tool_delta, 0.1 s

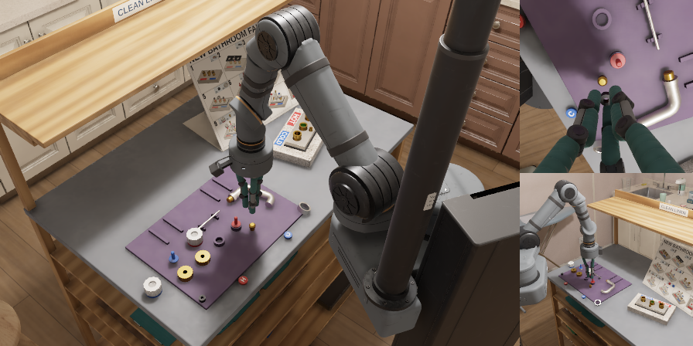R -17 976 894, 0 100 0, -95 0 33, 14. Base. Camera 1072, 0 70 72, 100 0 0

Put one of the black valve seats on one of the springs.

R436495488500499500486 B500500500
